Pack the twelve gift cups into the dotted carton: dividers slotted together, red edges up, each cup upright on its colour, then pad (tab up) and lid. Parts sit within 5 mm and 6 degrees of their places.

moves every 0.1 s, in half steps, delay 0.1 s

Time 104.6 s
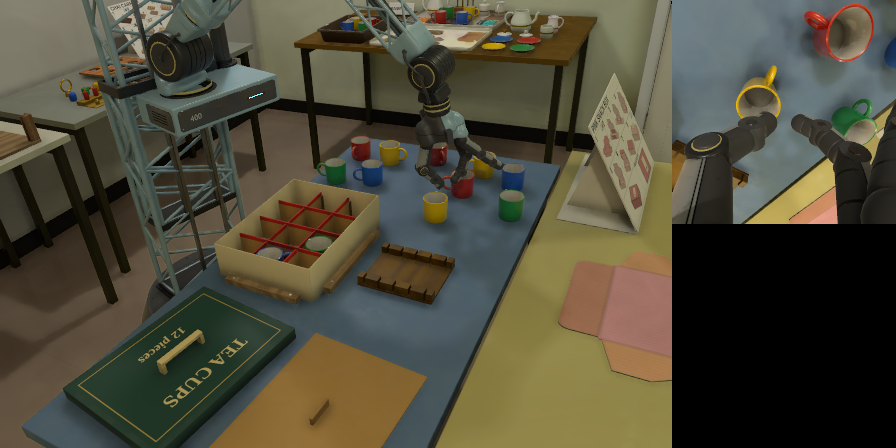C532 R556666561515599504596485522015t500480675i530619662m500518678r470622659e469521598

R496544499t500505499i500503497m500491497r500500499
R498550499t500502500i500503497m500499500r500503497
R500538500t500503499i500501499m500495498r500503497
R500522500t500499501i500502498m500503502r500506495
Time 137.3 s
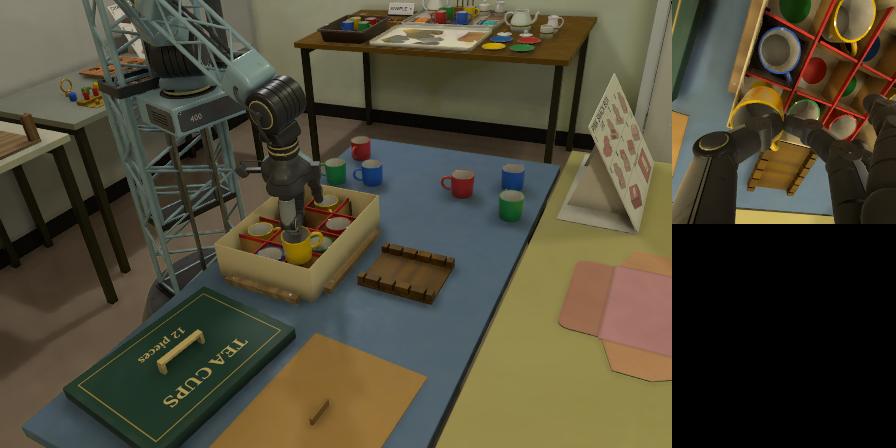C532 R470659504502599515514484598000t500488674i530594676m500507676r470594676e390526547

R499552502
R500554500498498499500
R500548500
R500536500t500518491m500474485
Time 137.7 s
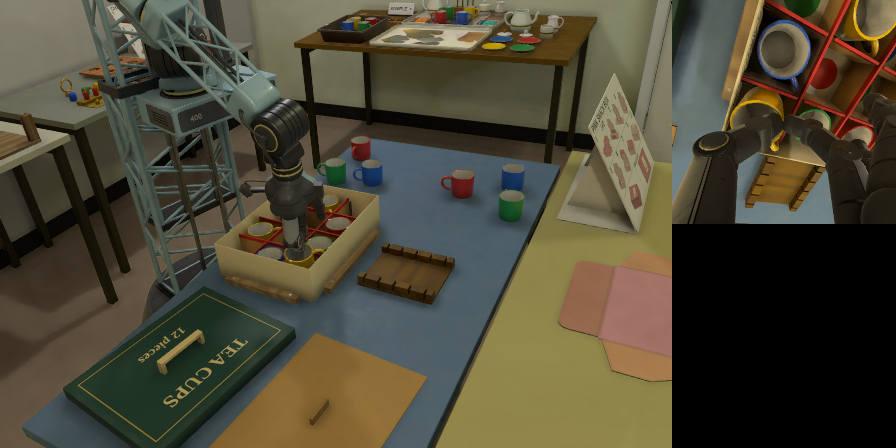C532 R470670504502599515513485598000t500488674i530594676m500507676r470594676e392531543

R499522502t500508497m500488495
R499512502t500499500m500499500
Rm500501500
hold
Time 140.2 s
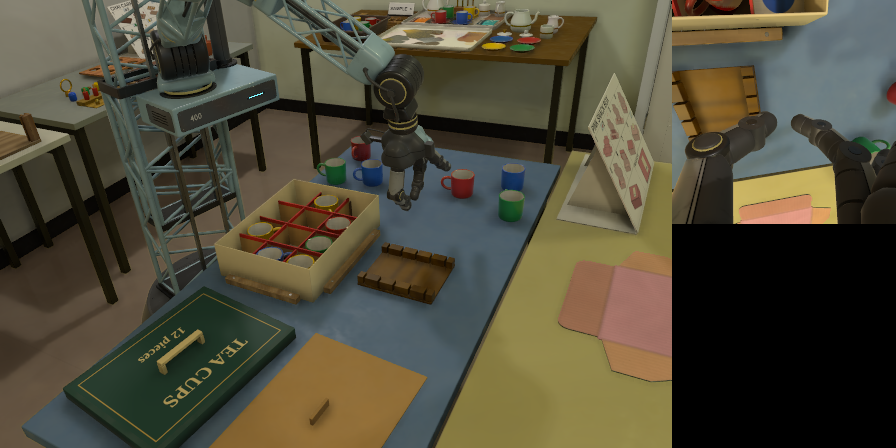C532 R537659531509599512559485579015t500480676i530625657m500518678r470622659e437531556

R601498544498522499500r500503497
R602498542499520497500
R602500542499520497500e569530528
R602498542499522497500e570534531
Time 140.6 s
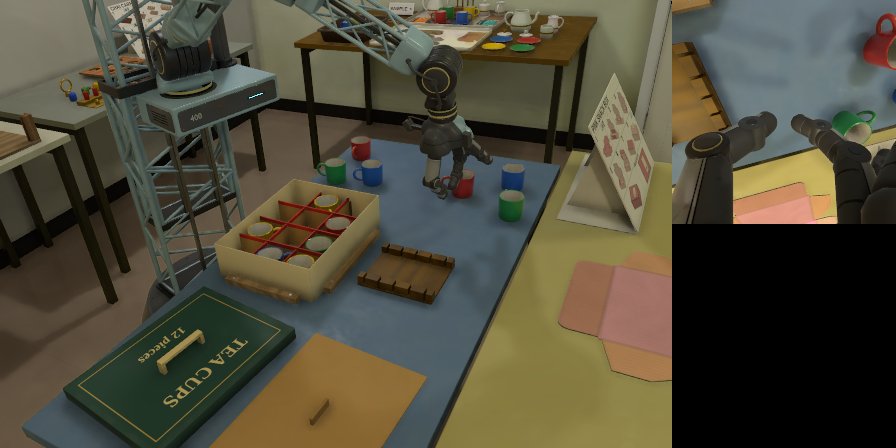C532 R559659541511599511571485569015t500480676i530625657m500518678r470621660e453536563

R602500542498522499500
R602498542498520499500
R601500544499520497500
R602504542499522497500
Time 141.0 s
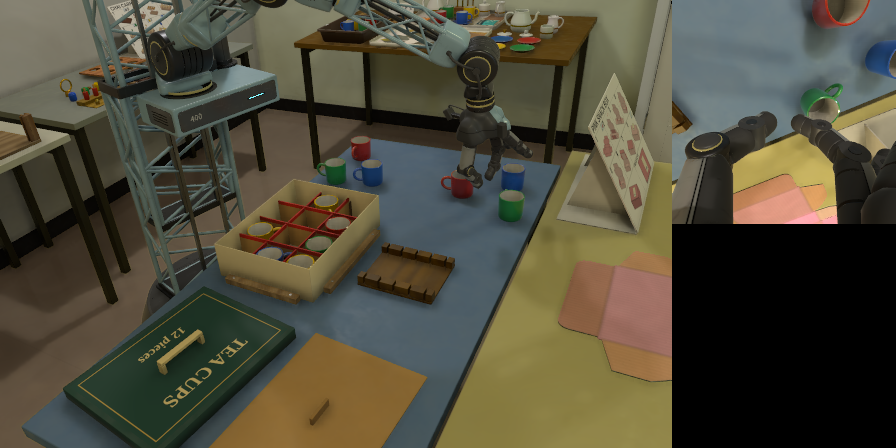C532 R581659550512599509581485556015t500480676i530625657m500518678r470621660e469545572

R600512541499522497500r500503497
R587526537498518499500
R567538528498516499500
R539532516499510497500r500503497
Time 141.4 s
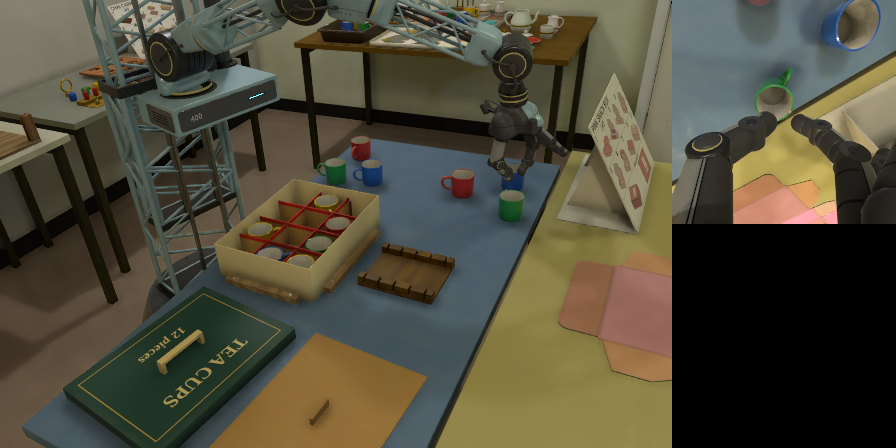C532 R600664558513599506589486544015t500480676i530625657m500518678r470620661e484559581

R513516505
hold
Rr500503497
R500502500500500500500t500501500r500506495
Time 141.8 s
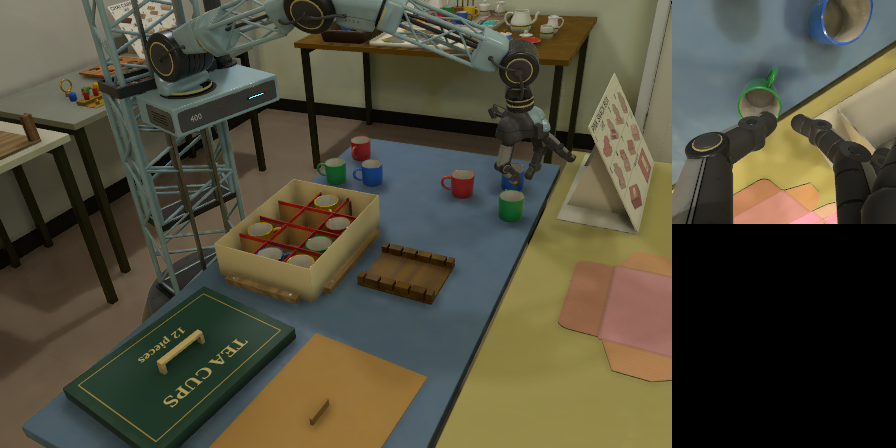C532 R601666559514599506589485542015t500480676i530625657m500518678r470619662e485561582

R501516498m500499500r500506495
R501540498t500504499i500497502m500494498r500504496
R501550498502500501500t500501500i500501500m500499500r500503497
R501542498t500503499i500500501m500496499r500501499
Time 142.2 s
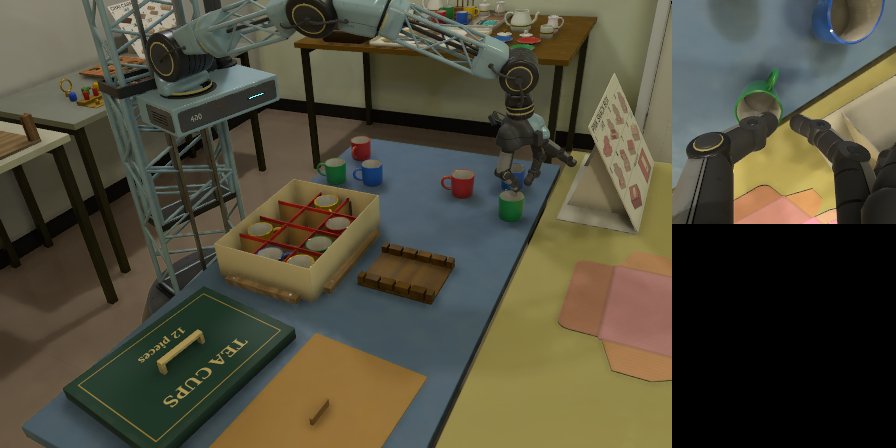C532 R602673558513599506589485542010t500482675i530623658m500515677r470623658e487565582

R498526499t500499500i500502499m500502501r500502499
R498512499t500503501m500499501
R500502500t500503501m500497501
R500500500t500504500
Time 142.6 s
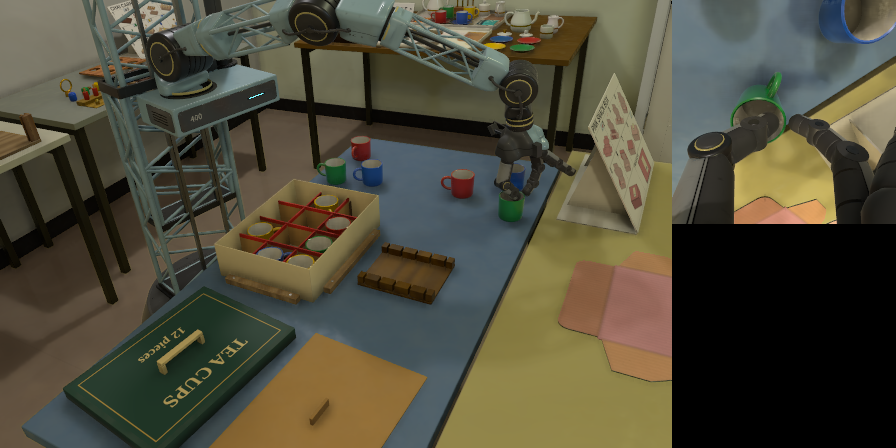C532 R601677558513599507589485542008t500484676i530625657m500515678r470624658e487567581

Rt500505500m500495500
Rt500505500m500495500
Rt500505500m500495500
Rt500505498i500499500m500492496r500501499
Rt500513493i500496503m500479488r500497502
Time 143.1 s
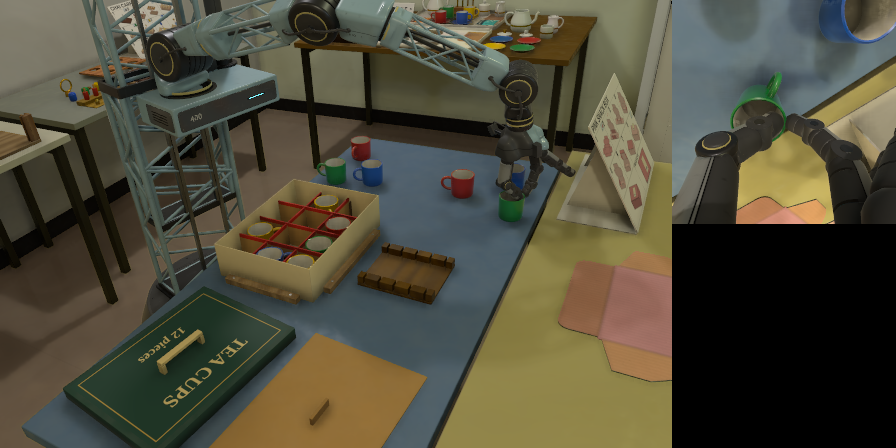C532 R602677558513599507589485542000t500488676i530625657m500511679r470623658e487567581

R500484500t500520488i500493506m500468480r500494505
R500460500t500521488i500492506m500467480r500492507
R498428499500504500500t500521489i500492506r500494505
R498404499500510500500i500492506m500468481r500495504
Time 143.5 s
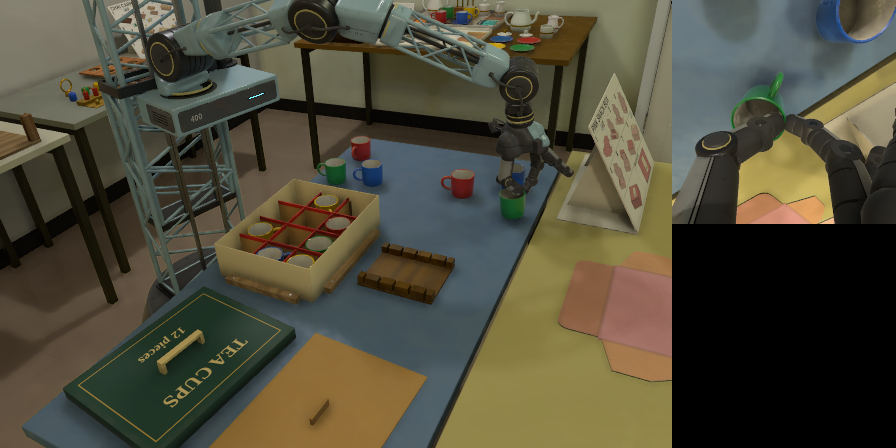C532 R602671558514599507590485542000t500489675i530616664m500509677r470614666e486563582

R482398498500528500500i500492505r500495503e466424501
R456406497500550500500i500492505e452402498
R429432492500560500500i500492505r500497502
R408464489500562500500i500492505r500494503
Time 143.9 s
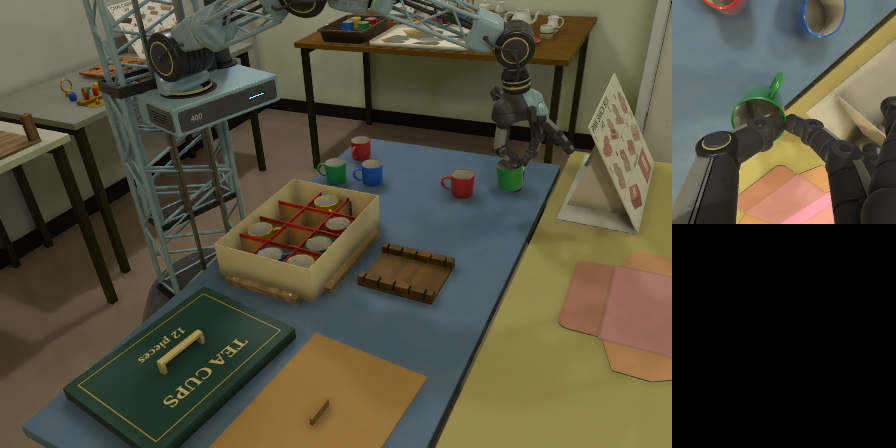C532 R596651557516599502597484516000t500489675i530607670m500509677r470608670e477542583

R394488488502562501500i500492505
R388496486502562501500i500493504
R388498488501562503500r500495503
R389498489501564503500r500494503
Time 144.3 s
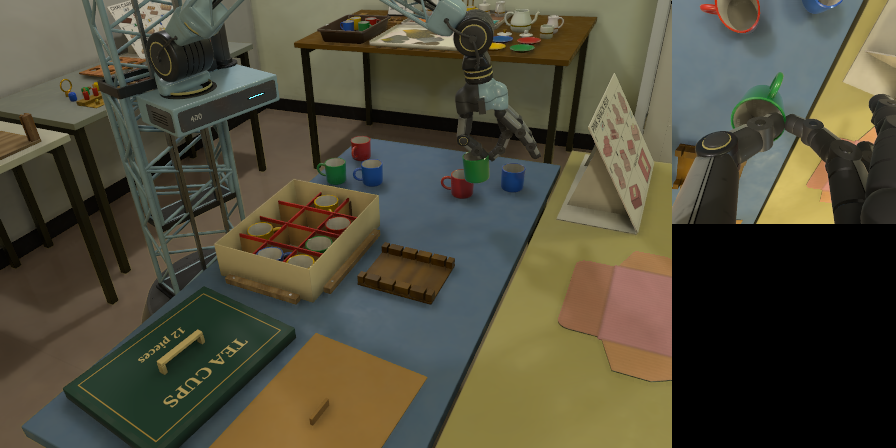C532 R573648555516599496594484471000t500489675i530598675m500509677r470602673e464522588

R390498487499564502500
R388498486499562502500
R389500489501562503500r500498501
R390500487501564503500
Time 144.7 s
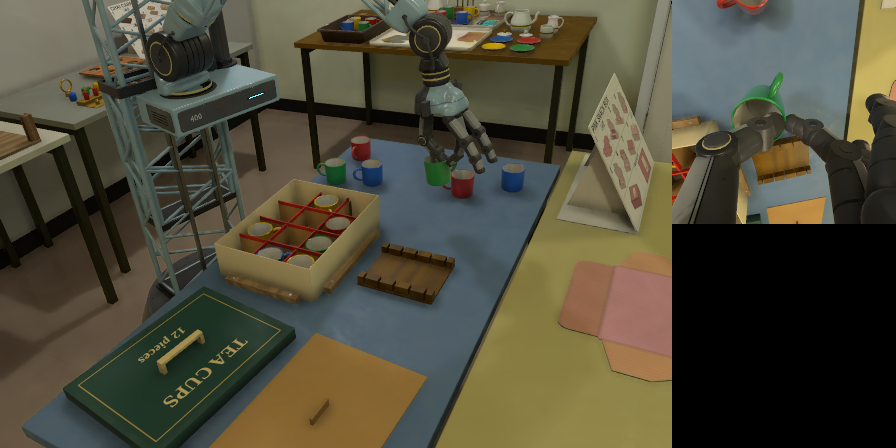C532 R549648552512599489570484430000t500489675i530597676m500509677r470597676e455508597

R390498487499564502500
R391498490499562502500
R389500489501562503500
R390500487501564503500
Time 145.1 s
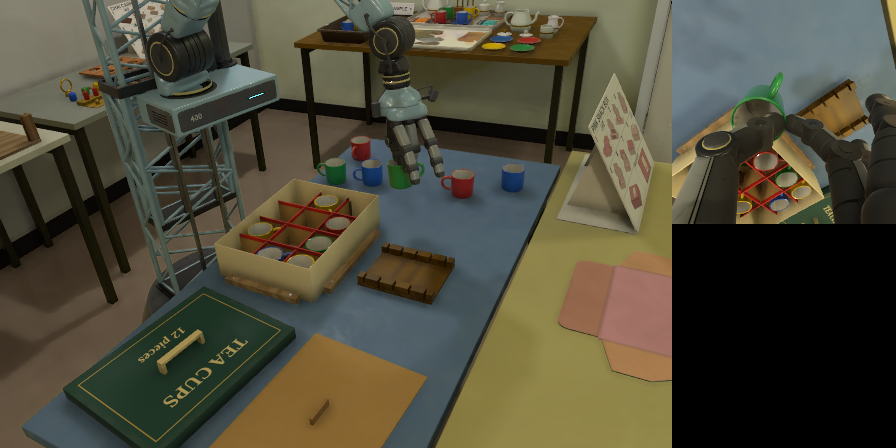C532 R524648549506599486530485406000t500489675i530597676m500509677r470596676e448500605

R390500487499564502500
R392500488499564502500
R392500488501562503500
R393500486501562503500
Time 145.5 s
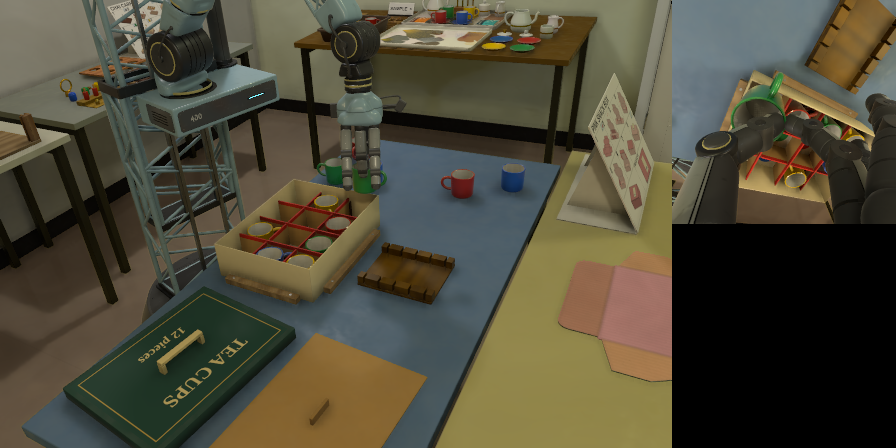C532 R500649546498599485482485403000t500489675i530597676m500509677r470595676e443495610

R391502485499562502500
R390504487499564502500
R403514487502558501500
R421528489502550501500e500504483
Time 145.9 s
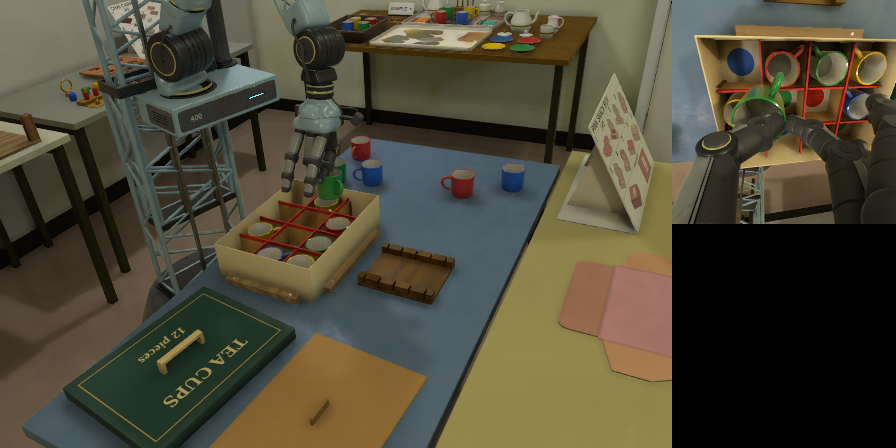C532 R476649543492599488440486422000t500489675i530597676m500509677r470595676e439492612

R449528493499534502500e506508483
R478512497499514502500e506506494
Re504502501
R502498501
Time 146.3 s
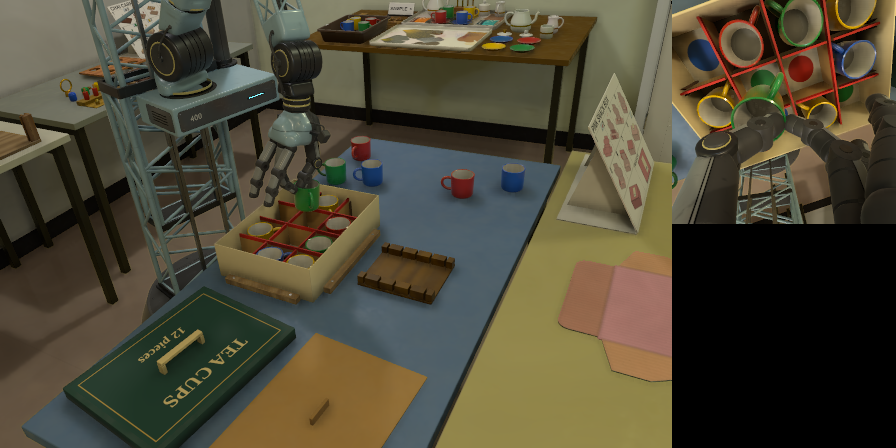C532 R467654542489599490425486436000t500489675i530597676m500509677r470595676e439493609

R502500501499500502500
hold
R502504501
R499518497
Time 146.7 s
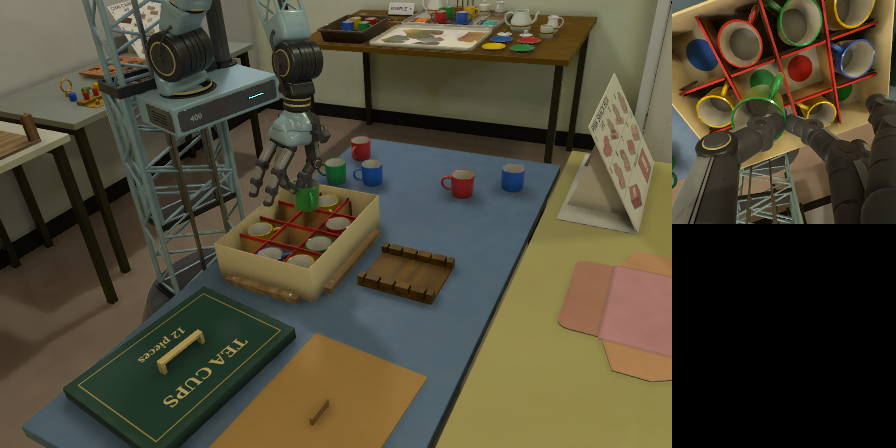C532 R467654542489599490425485436000t500489675i530597676m500509677r470595676e440493610

R499536497
R501550498
R500554500
R498556499
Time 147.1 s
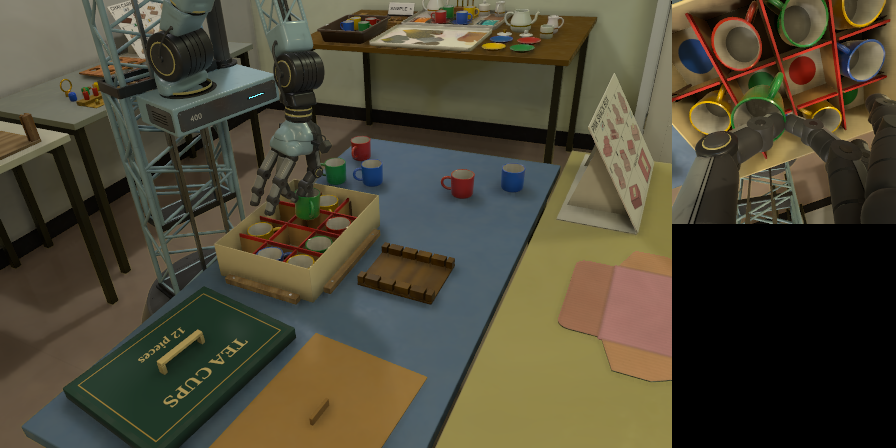C532 R467662542488599490425485436000t500489675i530597676m500509677r470595676e446498605

R498556499
R500546500
R500532500t500515493m500477489r500499500
R500518500t500504498m500493497r500499500
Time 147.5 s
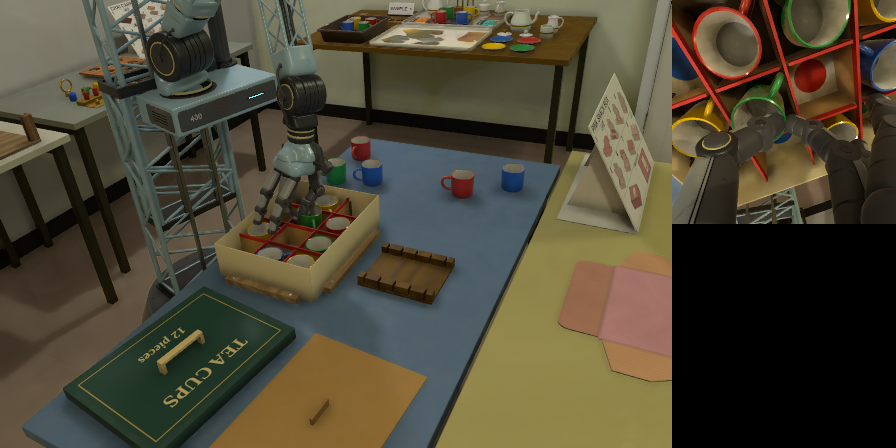C532 R467673541488599490425485436000t500489675i530597676m500509677r470595676e452504600

R499510502t500499500m500500501r500501500
Rm500501500r500501500
hold
Rt500500499m500501499
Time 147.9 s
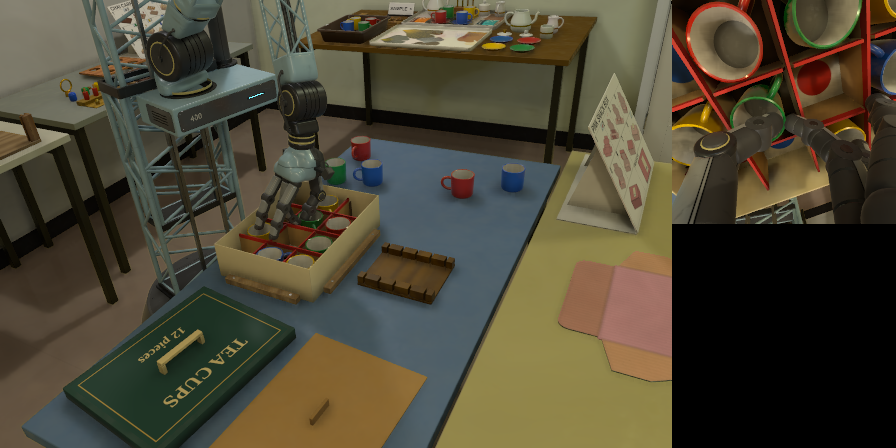C532 R467675542489599490425485436000t500487675i530597676m500510678r470596676e452505599

Rt500498499m500502499
Rm500503499
R501496498m500502500
R500482500t500495501i500508496m500507501r500508496
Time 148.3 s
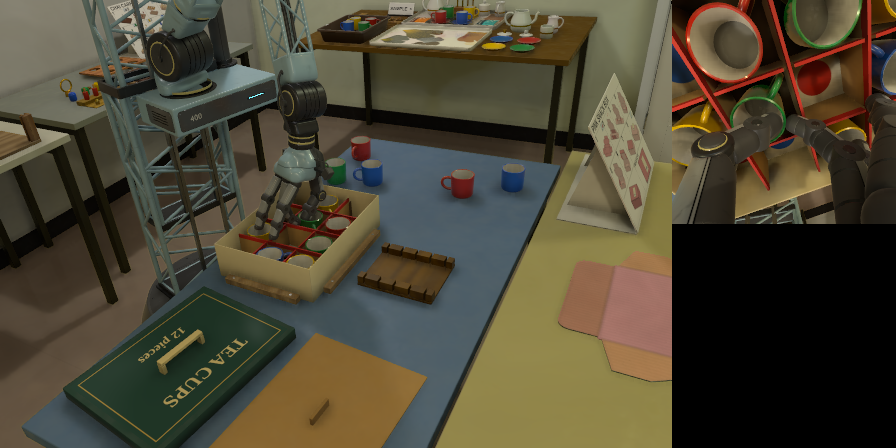C532 R467675542489599490425485436003t500485675i530597676m500512676r470596676e452505599

R501462503t500495501i500516491m500508501r500516491
R509436516500494500500t500495501i500520487m500505501r500517490
R522426533500486500500i500516489r500515490
R538444560500480500500i500509492r500512491e471462553
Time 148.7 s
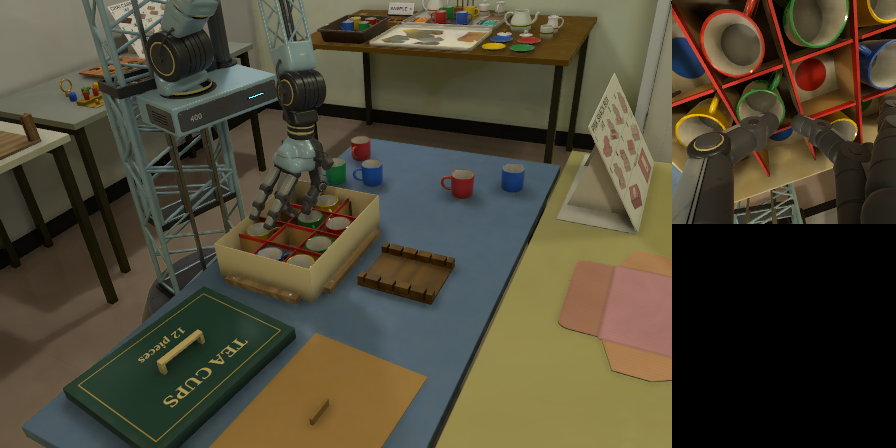C532 R469665544489599490427485433015t500481675i530614666m500519678r470612668e446497608

R553472580502476501500i500508493r500510492e489476551
R559492591502476501500i500506495r500507494e506488551
R563498594500474500500i500504496r500504496e512492551
R561500593500474500500e513494547
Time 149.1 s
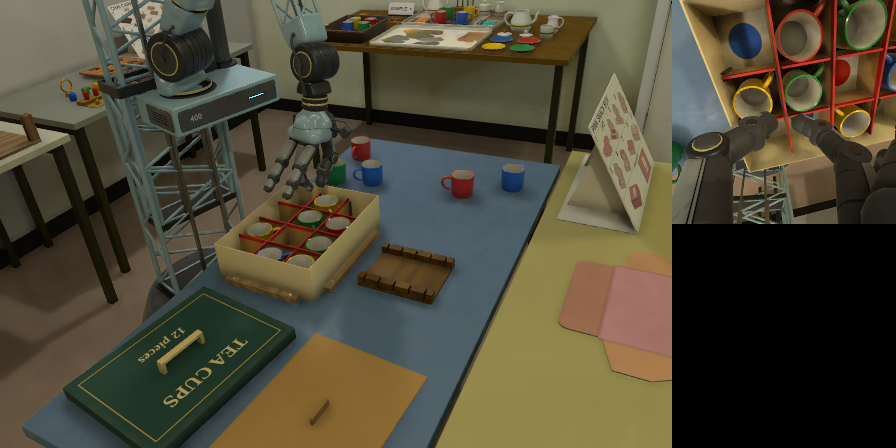C532 R480659561491599488440485422016t500480676i530624658m500519678r470623658e446493619

R561500591502474501500r500503497e512498544
R561500591502476501500e513500543
R561500591500476500500i500503497
R561500591500474500500i500503497
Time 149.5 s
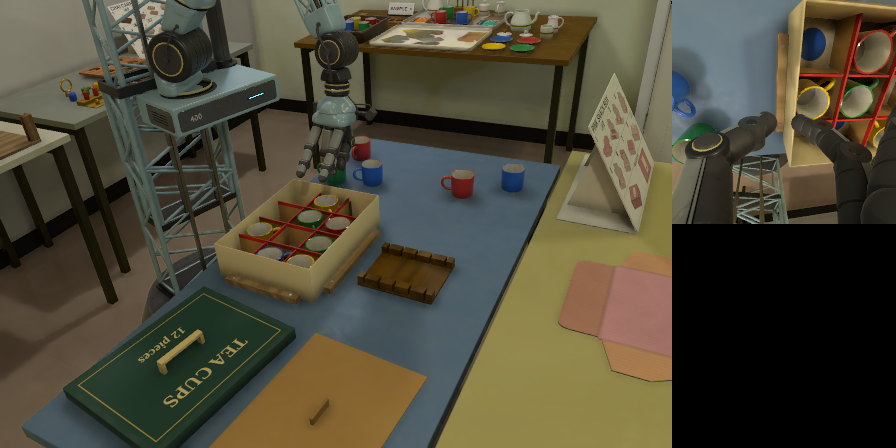C532 R493659581493599486456485412016t500480676i530619662m500519678r470622659e449493629

R561502591500474500500i500503497
R559508591503474499500i500503497
R557518586503476499500i500503497
R548532570500478500500
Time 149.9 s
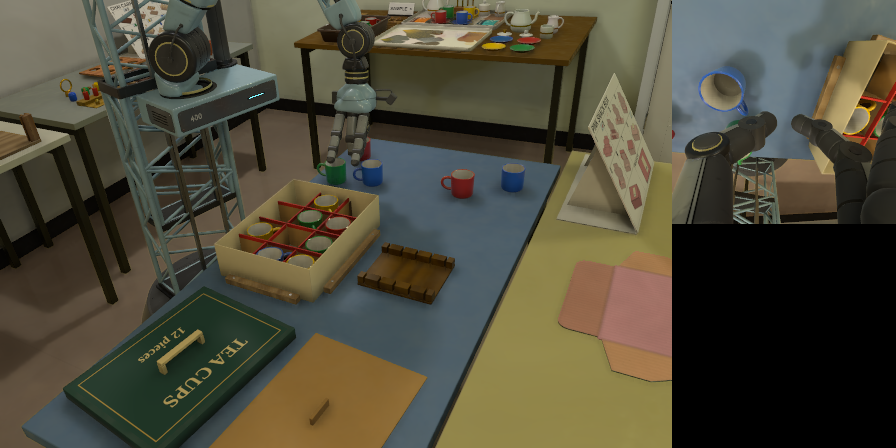C532 R506660601496599486474485405016t500480676i530616664m500519678r470622659e454495638

R535538552500482500500i500505496
R516526527i500506495
hold
Ri500505496
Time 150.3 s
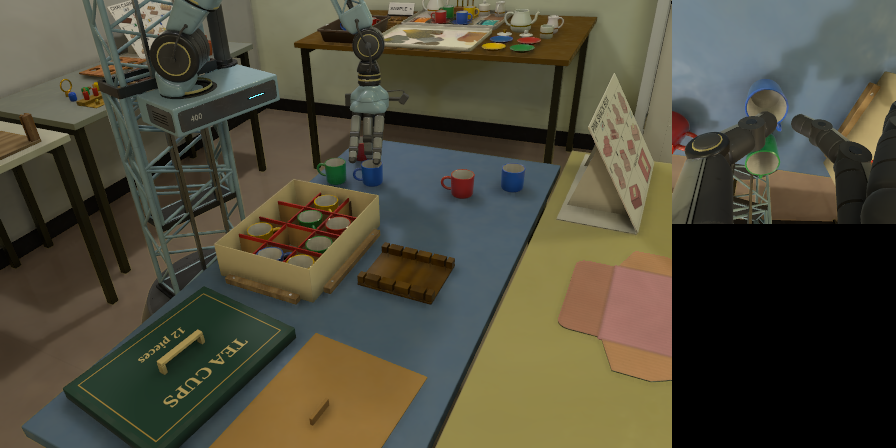C532 R513667610497599485484485403016t500480676i530618663m500519678r470622659e459498641

R500498500i500505496
Ri500505496
Ri500503497r500502498
R498514493
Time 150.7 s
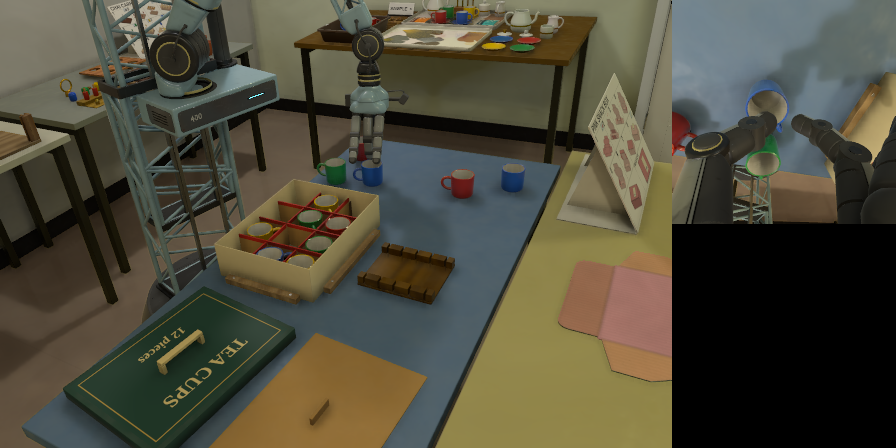C532 R513666610497599485484485403016t500480676i530623659m500519678r470622659e459498641

R500536483501498498500t500504499i500500499m500495498r500501499
R500546483t500501500i500501499m500499500r500503497
R500542489t500502499m500498499r500503497
R499528497t500507497i500497503m500490496r500501499
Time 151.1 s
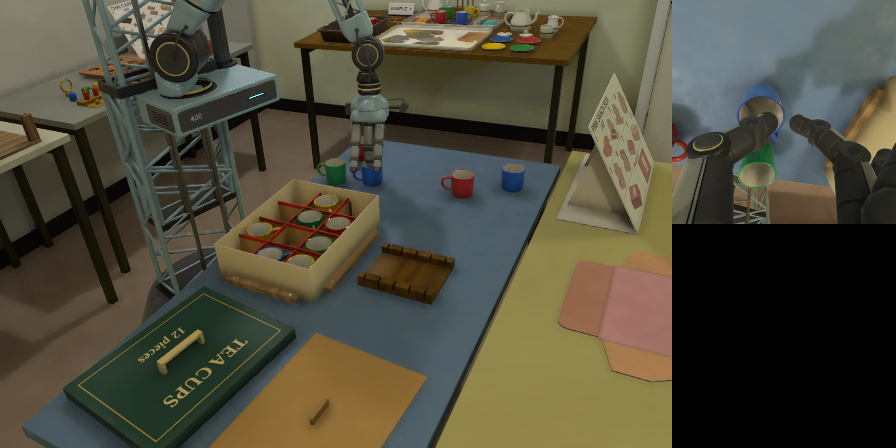C532 R512674607498599486484485402012t500481675i530624657m500516677r470621660e465503638

R500514500t500502501i500501500m500499501r500504496
Rt500502501m500500502
R500500500t500501502m500501503
Rt500504501m500497501
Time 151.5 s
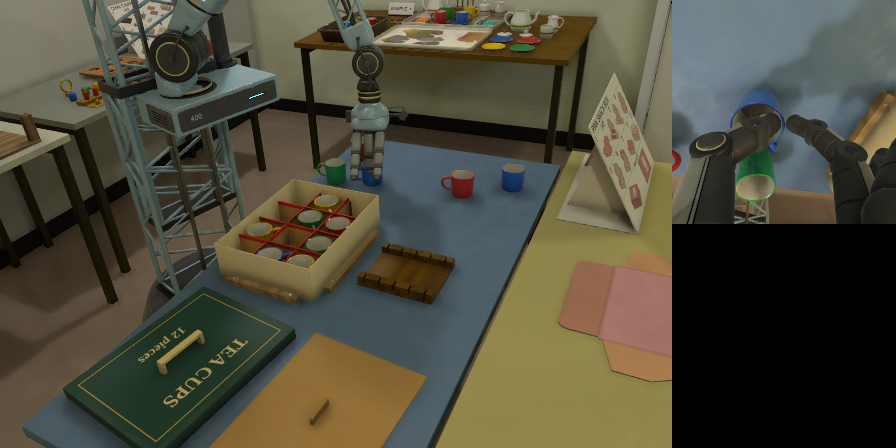C532 R512677607498599486484485402007t500484675i530624657m500514678r470620661e466504638

Rt500504500m500495500
Rt500505500m500495500
Rt500503499m500496499r500504496
Rt500511495i500495504m500483492r500502498
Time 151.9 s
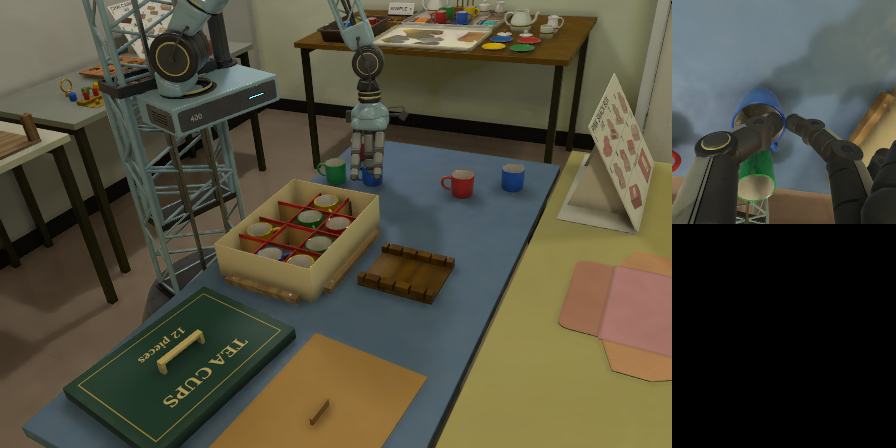C532 R513677607498599485484485402000t500488676i530625657m500511679r470620661e466504638

R500488500t500519490i500493506m500471483r500498502
R500468500t500522488i500493506m500467480r500495504
R498438499500498500500i500492506r500493505
R497410501500494500500t500522488i500492506r500493505e429448498
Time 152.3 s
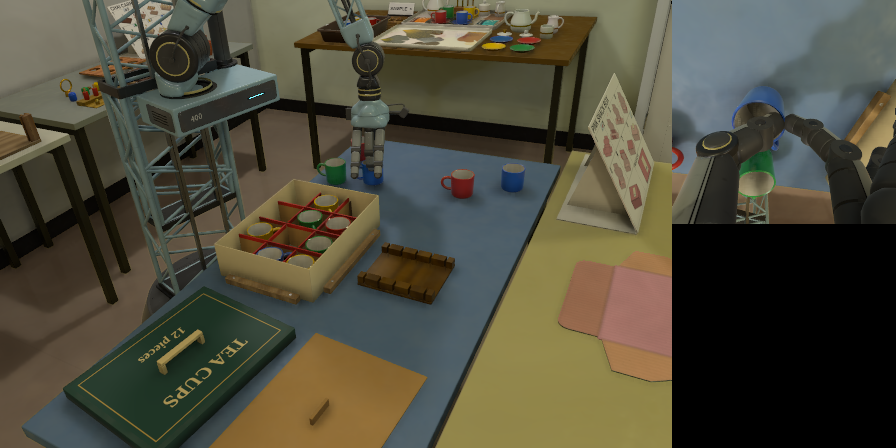C532 R513672607498599485484485402000t500489675i530618663m500509677r470616665e461500639

R488398492500478500500t500522489i500492506r500493505
R473402474499456502500i500492505m500467481r500493505
R458430458501446503500i500492505
R447464445502448501500i500492505r500499501
